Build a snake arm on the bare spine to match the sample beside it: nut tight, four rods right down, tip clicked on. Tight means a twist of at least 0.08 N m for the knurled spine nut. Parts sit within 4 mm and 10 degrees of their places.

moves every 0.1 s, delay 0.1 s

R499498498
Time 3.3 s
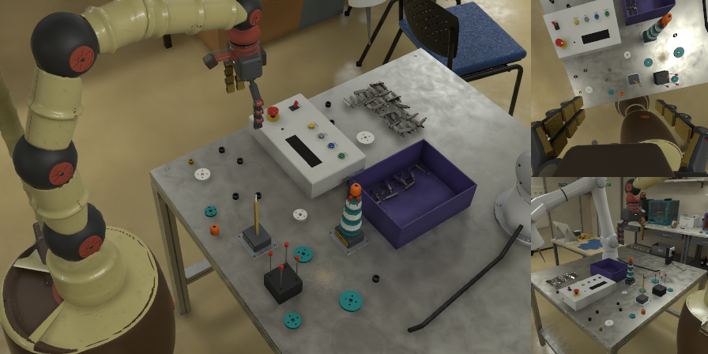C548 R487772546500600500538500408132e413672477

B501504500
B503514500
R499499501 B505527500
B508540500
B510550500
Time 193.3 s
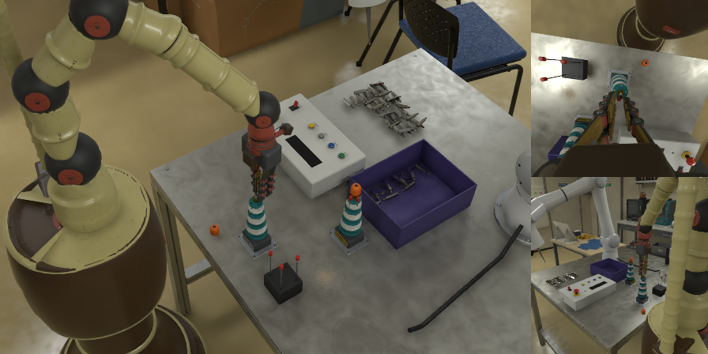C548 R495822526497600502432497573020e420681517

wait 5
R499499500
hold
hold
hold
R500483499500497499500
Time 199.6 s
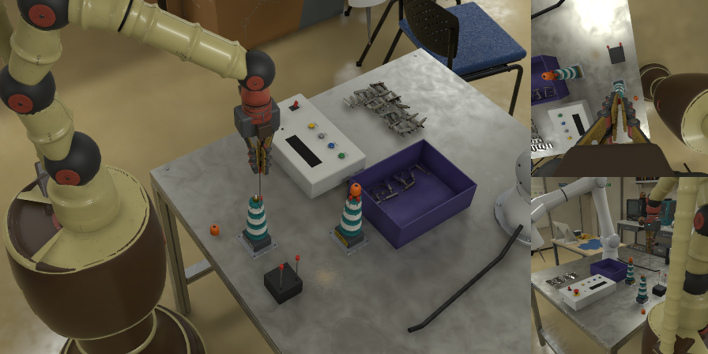C548 R494785516501600499408500461006e398673514

R496485513
hold
hold
hold
hold
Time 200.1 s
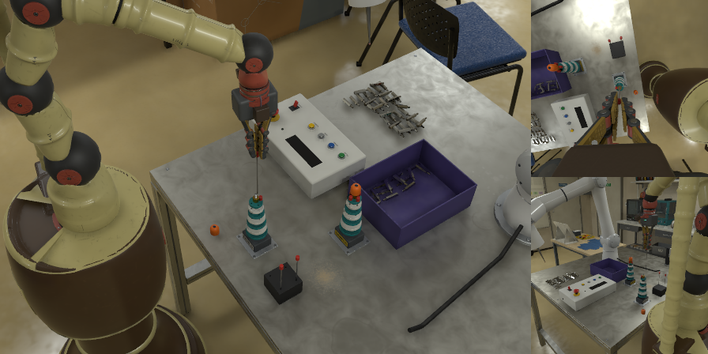C548 R493780521500600500408500461006e395673515

hold
hold
R499499499
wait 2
R499498499
hold
R499502500
R499509501501500500500
R499515501502500499500
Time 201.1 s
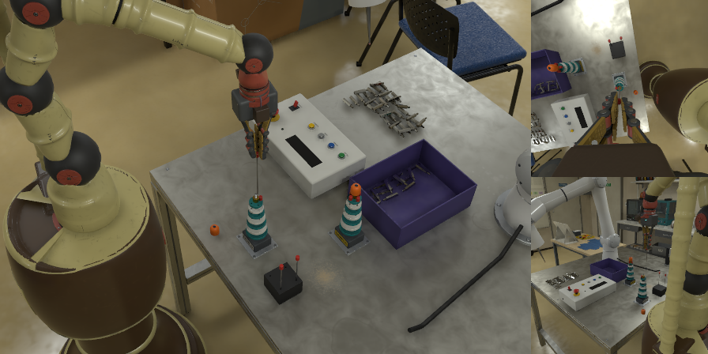C548 R493780520500600500408500461006e395673515

R500516501
R499515500
R499514500
R499511499
R499508499
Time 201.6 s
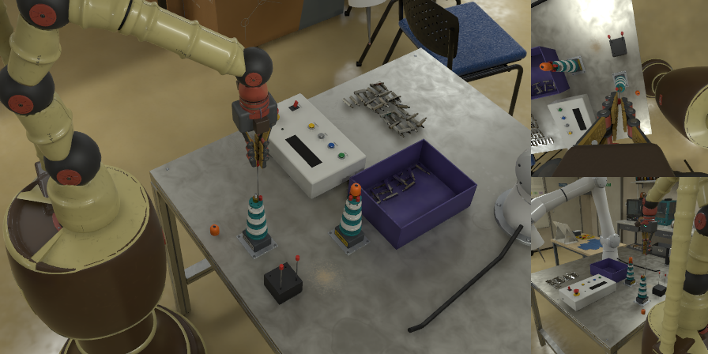C548 R493789521501600502408501461006e398674515

R499505499
R499504500
R499503500
hold
R499499499
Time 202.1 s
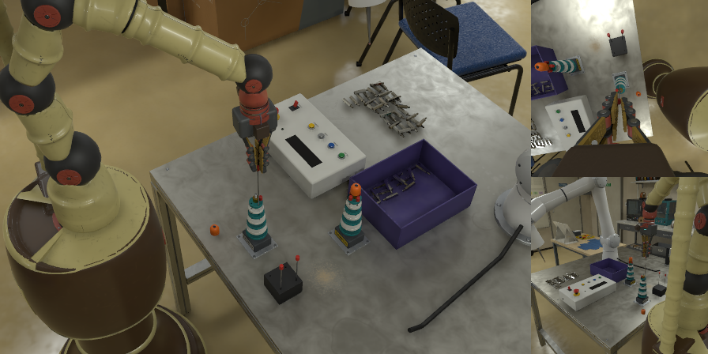C548 R493793521501600502408502461006e400674515

hold
hold
R499508499
R499517499
R499522499
R499521499
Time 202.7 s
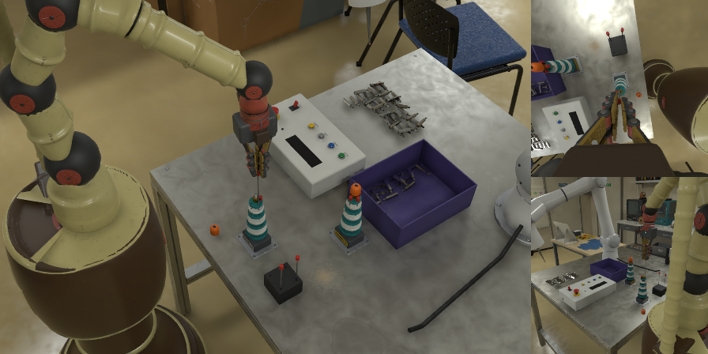C548 R493798521501600502408501461006e402675515

R499521499
R499520500
R499521500
R499521499
R500521499
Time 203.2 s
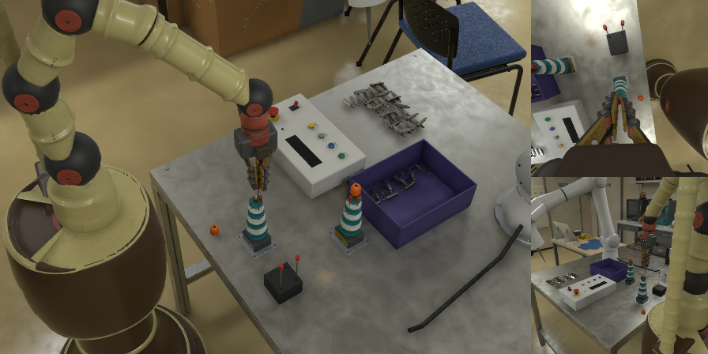C548 R493810521501600502408501461006e408677515

R499520499
R499518499
R499514499500500500517
R499511499
R499508500
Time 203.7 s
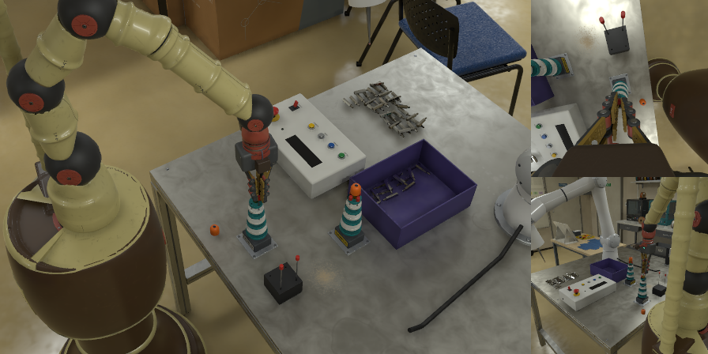C548 R493820521500600502408501461006e415680516

hold
hold
hold
R499499499
hold
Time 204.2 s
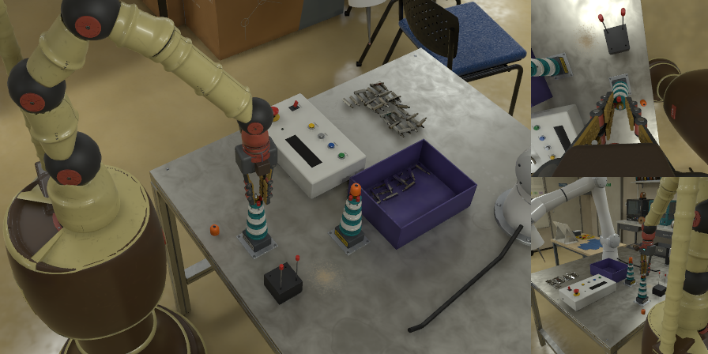C548 R493822521500600502408501461023e416680516

hold
hold
R499484500500502500500
R500469499500505500500
R503458494500510500500
R507461487500514500500
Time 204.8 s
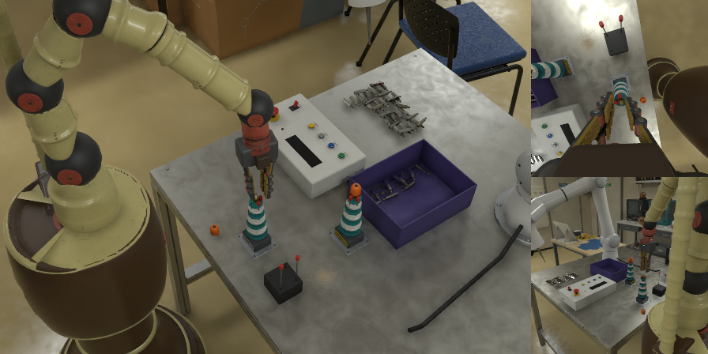C548 R493814520501600502406501466023e413679516

R515480476499516500500
R522503467499516501500
R525519462500514502500
R525525461500513501500
R524527461499513500500
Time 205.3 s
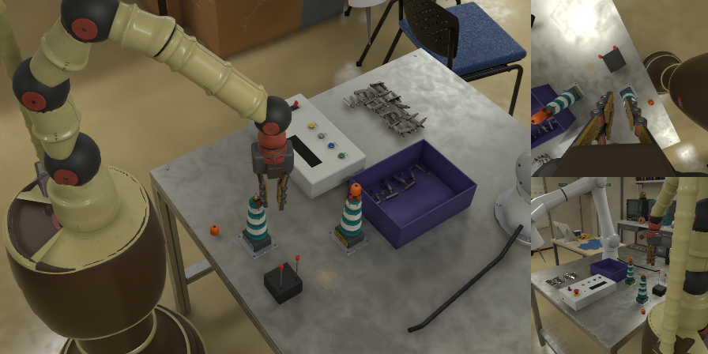C548 R504812506500600502400500493023e417679512

R523527461499513499500
R522526462499512499500
R521525466499511500500
R515523477498507500500
R506521489498504499500
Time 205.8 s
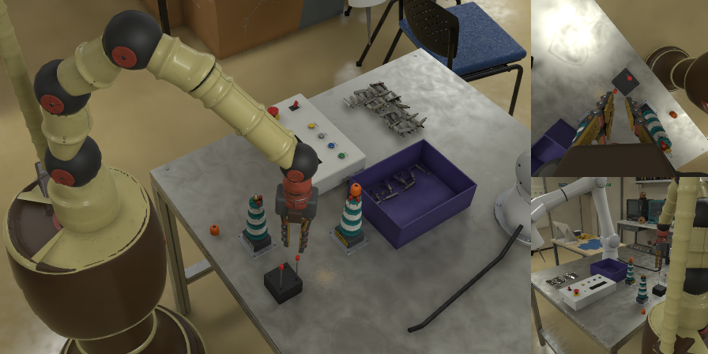C548 R516826486499600502401498514023e436688504

R500512497
hold
hold
hold
hold
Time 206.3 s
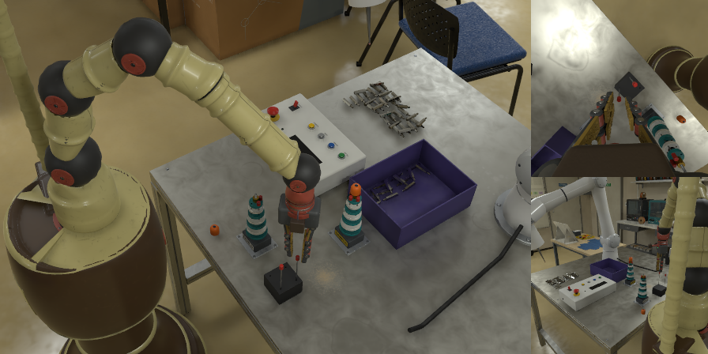C548 R517831485500600500401500516023e440691502

hold
hold
R499498501
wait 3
R499502501
R499506501500500500477
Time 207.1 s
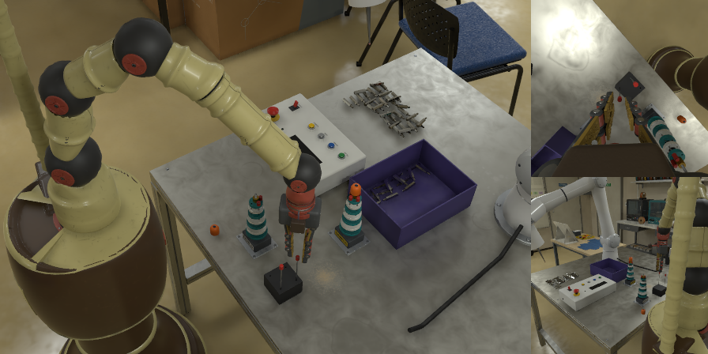C548 R517831485500600500401500516023e441691502

R498507501
R499505501
R499502500
hold
hold
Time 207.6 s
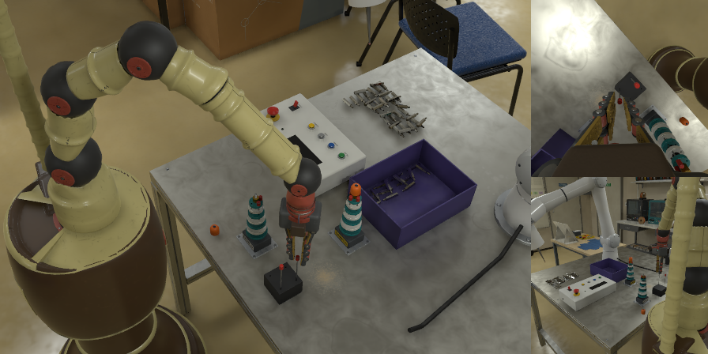C548 R517835485499600500401499516013e442693502

R498498501
hold
hold
hold
R499484500
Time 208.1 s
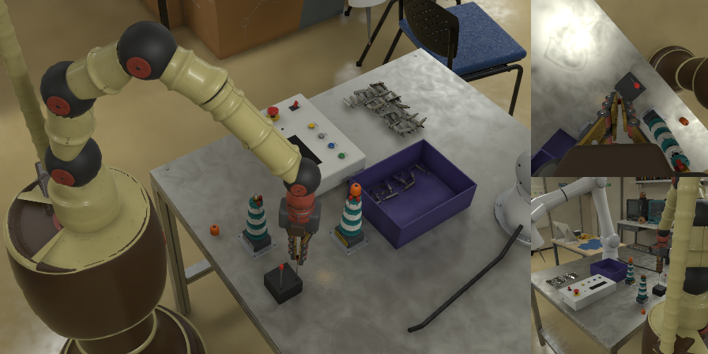C548 R517835485499600500401499516006e442693502

R499468501
R498454501500499500500
R496450502500497500500
R494451508501491500500
R490455516501485501500
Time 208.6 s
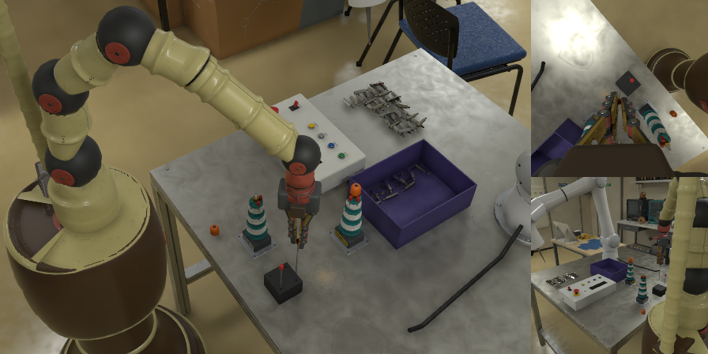C548 R517815486501600500401501513006e434686504

R484459524500482501500
R481461530500482501500
R478462532500482500500
R478462532500482500500
R478463532501482501500
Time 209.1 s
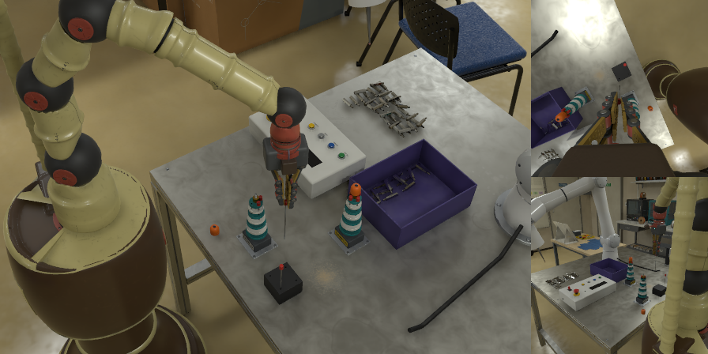C548 R508795499501600500402501481006e417678510

R479464532501482501500
R480465531501482501500
R480467530500482501500
R482477526500481501500
R485489521501482501500
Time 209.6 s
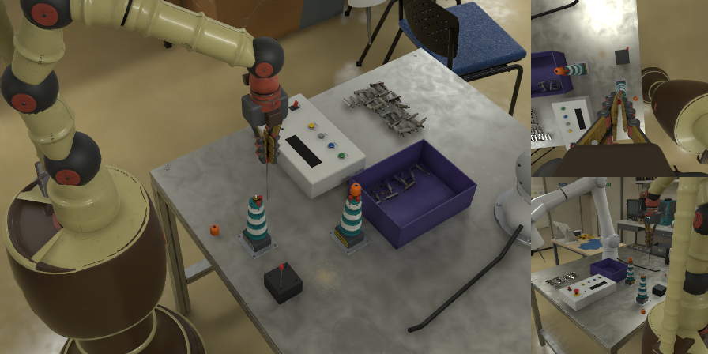C548 R498777516501600499414500450006e399673514

R490504514501484501500
R495514507501487501500
R497512502501492501500
hold
R499498499500500499500
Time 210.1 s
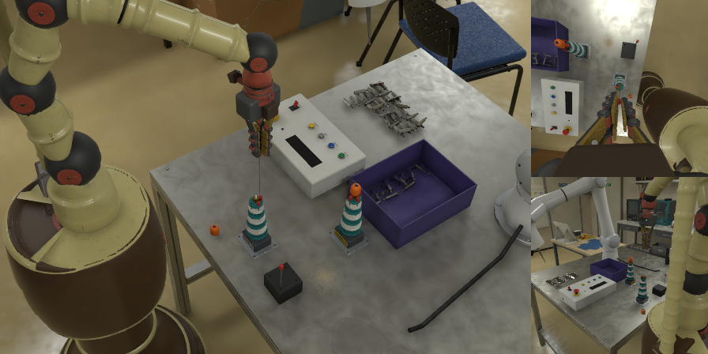C548 R495780521499600501427500431006e397673515

hold
hold
R495501505
R491502510501500500500
R488503512
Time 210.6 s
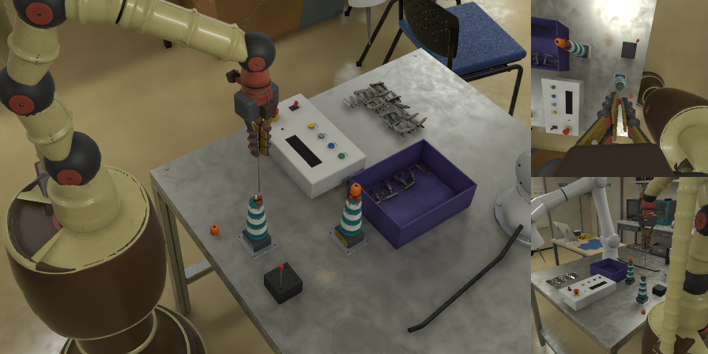C548 R493781523500600500427500432006e396673515

R488503511501500500500
R492506507
R496509503501500500500
R499512500
R499513499
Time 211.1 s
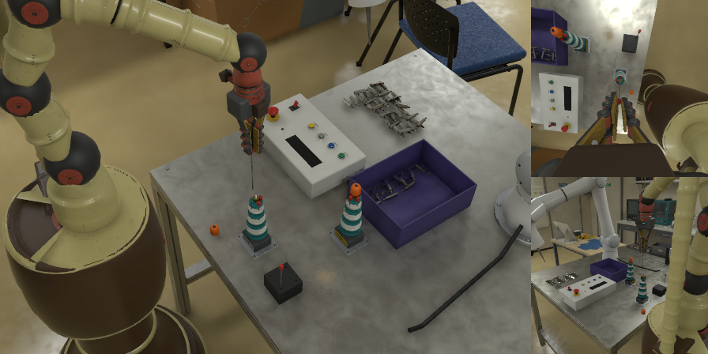C548 R490785527500600502427501432006e394673515

R499513499
R499512499
R499509499
R499506499
R499505499
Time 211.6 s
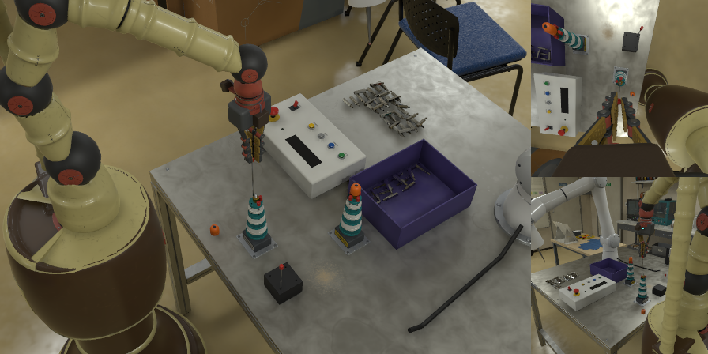C548 R490791527500600502427501432006e397674515

R499504499
R499502499
hold
hold
hold
hold
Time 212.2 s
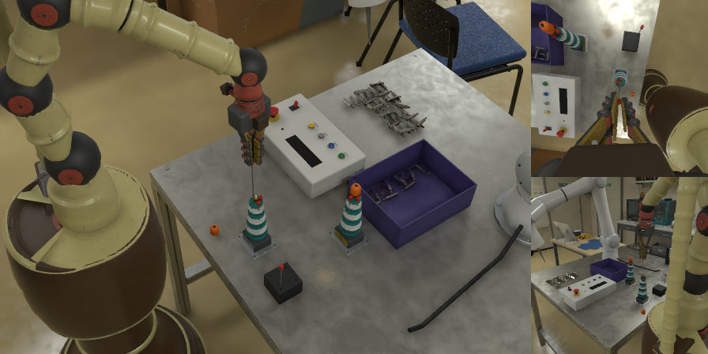C548 R490793527500600502427501432006e398674516

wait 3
R499507498
R499517498
R499522499
R499521500
R499521500
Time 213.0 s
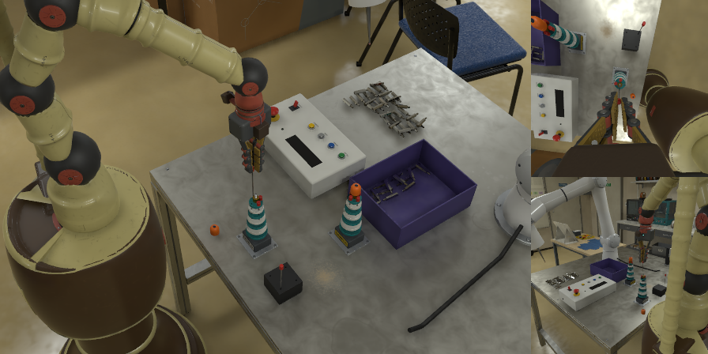C548 R490801527499600502427501432006e401675516

R498521499
R498521499
R499521499
R499521500
R499520500
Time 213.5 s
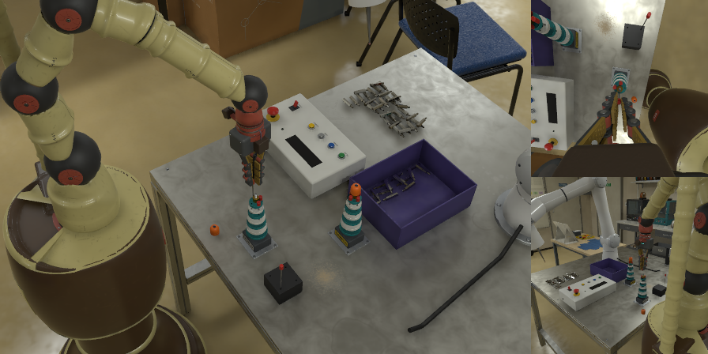C548 R489813527500600502427501432006e407677517

R499517500
R499514499500500500517
R499511499
R499508499
hold
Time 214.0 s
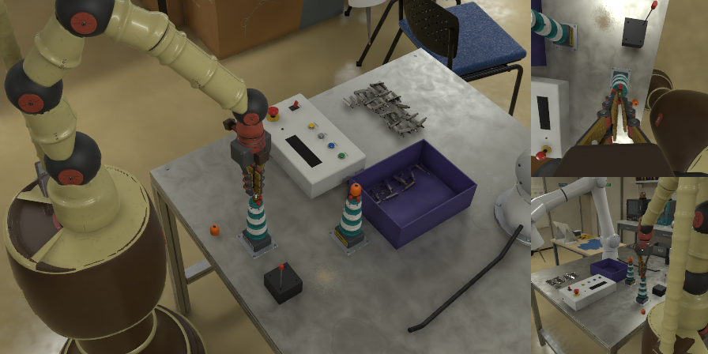C548 R489821527499600501427500432006e414680517

R499500500
hold
hold
hold
hold
R499484499500497500500
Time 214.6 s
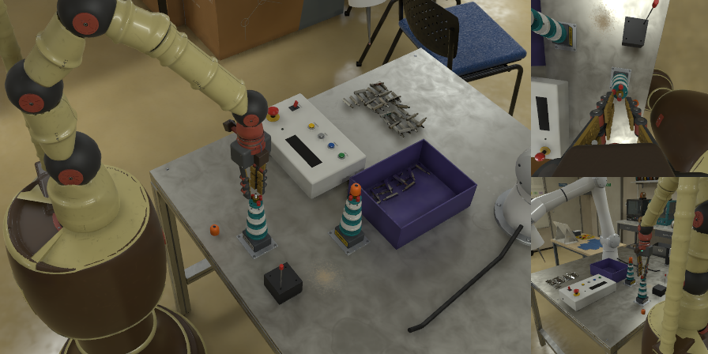C548 R489822527499600501427501432023e414680517

R499469498500494500500
R501459493500489499500
R503460487500485500500
R508474477500482500500
R513492466499482501500
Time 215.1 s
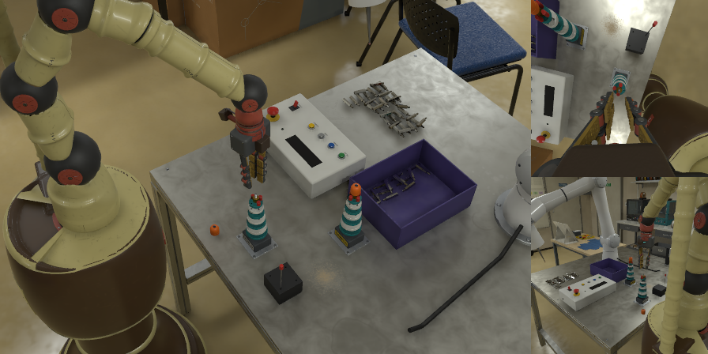C548 R490808524500600502438501422023e405676516

R516508458499484501500
R517516455499485500500
R515521453499485500500
R515520453499484499500
R515520454499484499500
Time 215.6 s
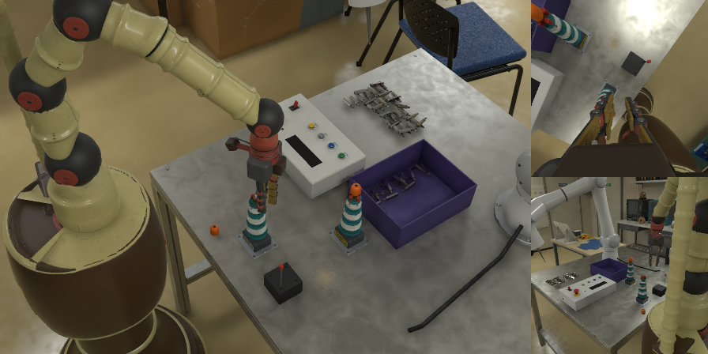C548 R498811504499600502464501407023e415679511

R515521455499485499500
R514524457499485499500
R513526462498486499500
R507527477498490499500
R502524491499494500500
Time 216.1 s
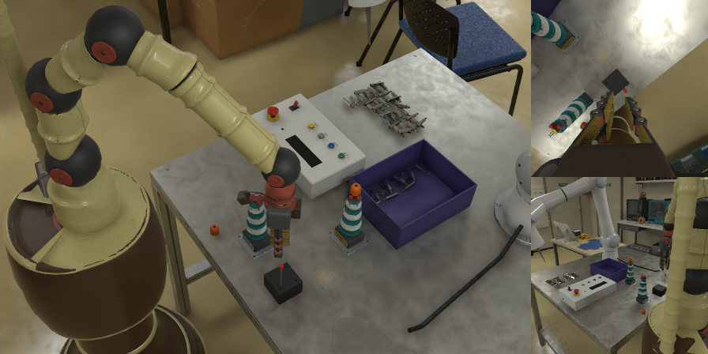C548 R506824481499600502492502400023e430686502

R499513499
R498503501499500499500
hold
R498499500
hold
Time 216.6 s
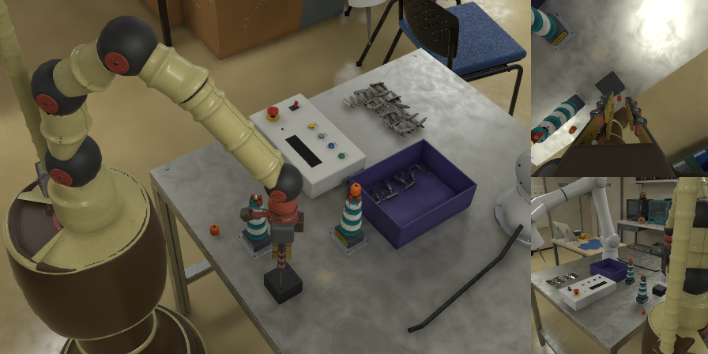C548 R507831478499600501496501400023e434689500

R499503500
R498506501500500500477
R498507501
R499505501
R499503500
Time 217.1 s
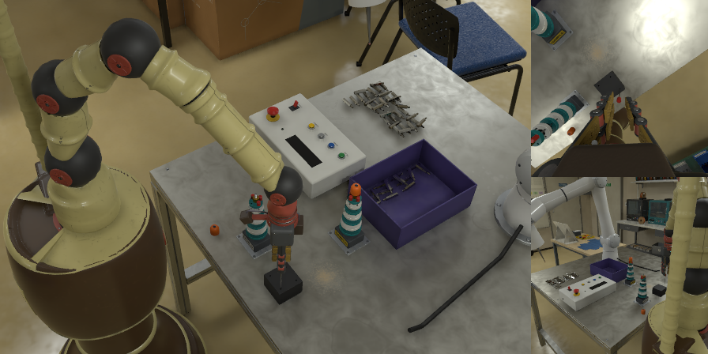C548 R507833478499600501496501400023e436690499

Re499504500
hold
R498498501
hold
hold
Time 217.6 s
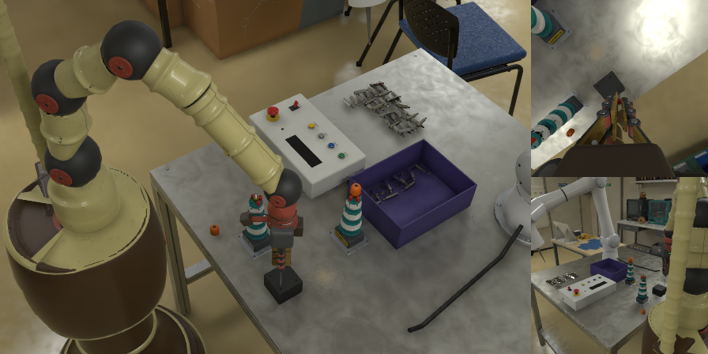C548 R507834478499600501496501400007e436691499

hold
hold
R498498501
R498498502
hold
hold
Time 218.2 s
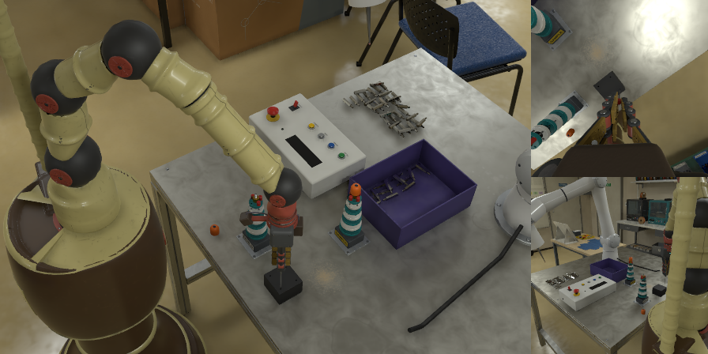C548 R507834478499600500496500400006e436690499

R499498501500500500500
hold
R498490500
R498476500
R498459502
R497450504500499500500
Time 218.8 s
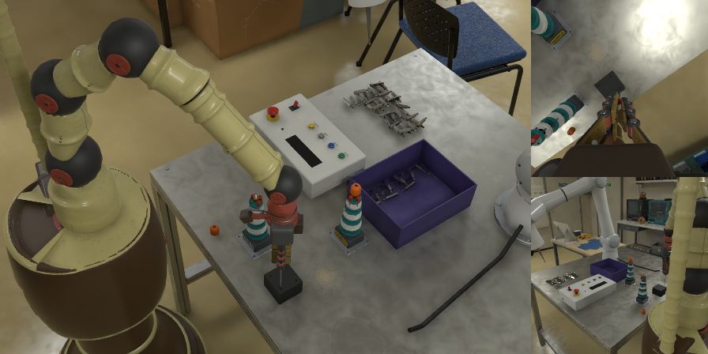C548 R507831478500600500496500400006e433689500

R496451512500494500500
R493457525500488501500
R490462536500484501500
R489466541500482500500
R488467541501481500500
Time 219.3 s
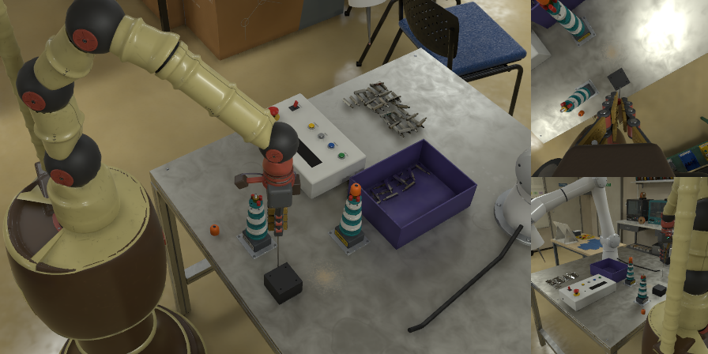C548 R505807488500600500511500401006e419680507

R488467540501481501500
R488467540501481501500
R489466541501481501500
R489467541501481501500
R489467540501481500500
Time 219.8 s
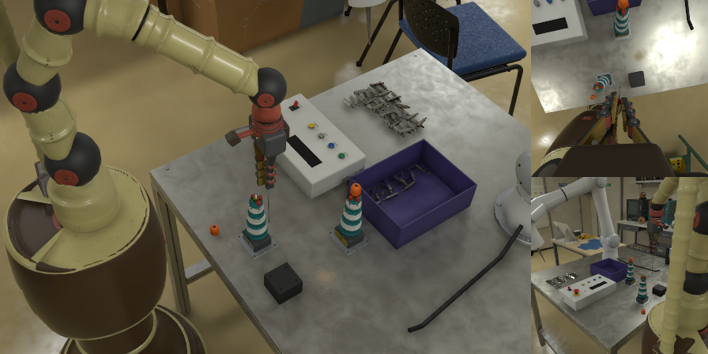C548 R499790509500600499544500410006e404675514

R489475536501482500500
R491486530501485501500
R494495520501490501500
R498499509
hold
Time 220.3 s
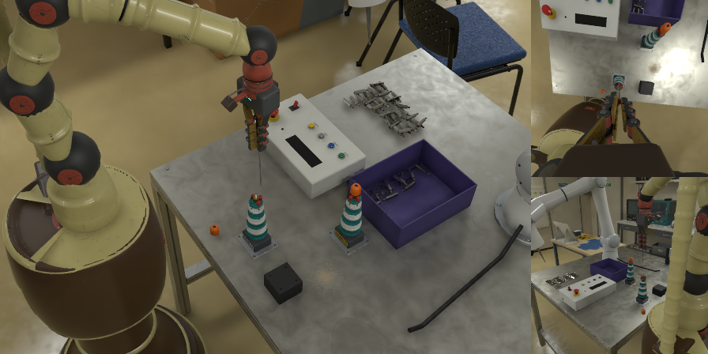C548 R495780527500600499567500426006e397673516

hold
hold
hold
hold
R500499499
hold
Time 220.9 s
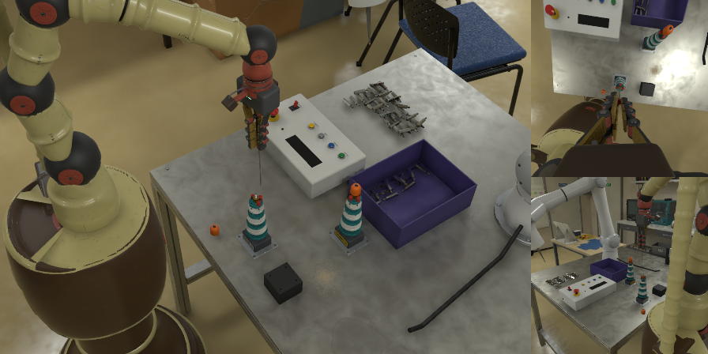C548 R495780527500600500568500427006e397673516

R499499498
hold
hold
R494500495
R489502491500500501500
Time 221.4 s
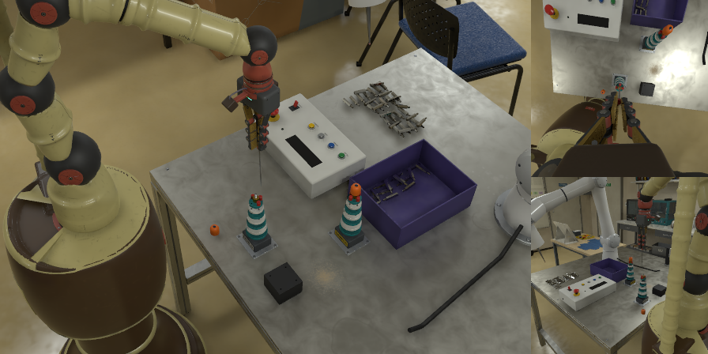C548 R495780527500600500568500427006e397673516

R486502489
R486503489500500502500
R490506492
R496509496
R499511499
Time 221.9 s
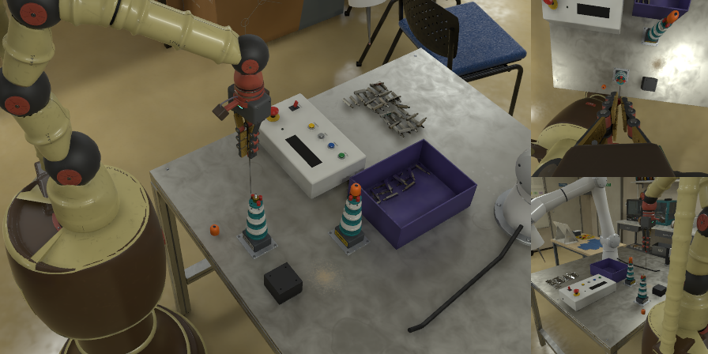C548 R489783522498600501568502427006e394673515

R499513499
R499513499
R498512499
R498509499
R499506500
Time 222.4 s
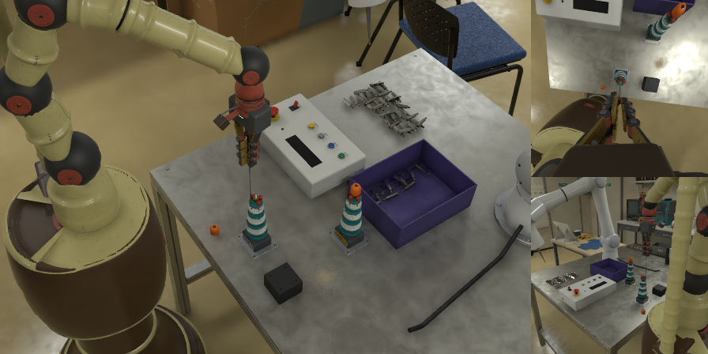C548 R489790522497600500568502427006e397674515

R500505500
R499504499
R499502499
R499502499
hold
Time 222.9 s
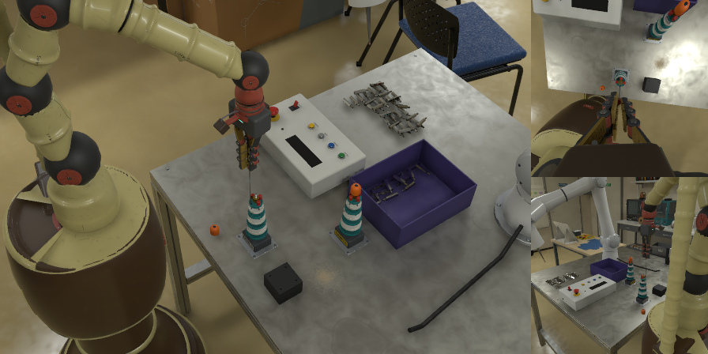C548 R489792522497600500568502427006e398674515

hold
R499493499
R498484499
R498477499
R499476500
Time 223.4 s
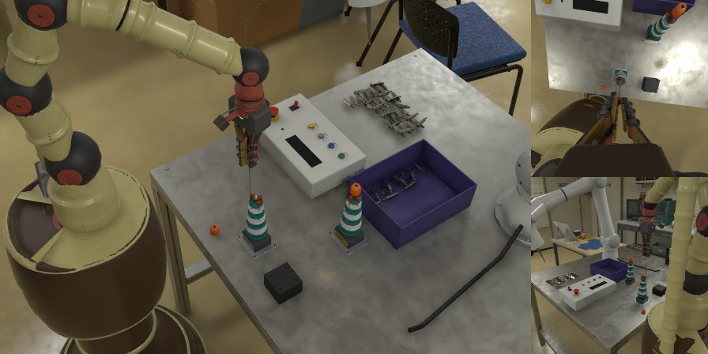C548 R489788522497600500568502427006e396674515

R501478502
R505481505
R511488510500500499500
R514495513500500498500
R509500509
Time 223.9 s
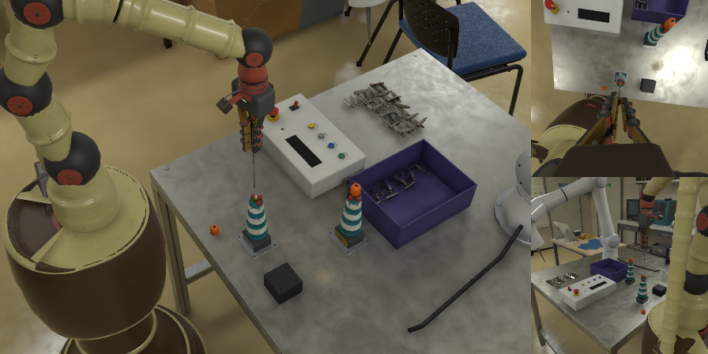C548 R492780525498600500568501427006e395673515

R503499503
hold
hold
hold
R493501494
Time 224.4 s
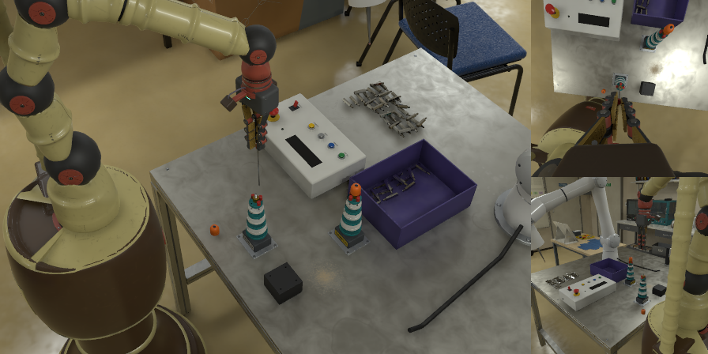C548 R494780527499600500568501427006e397673516

R488504489501500500500
R486505487
R488506488501500500500
R493509493
R498513497
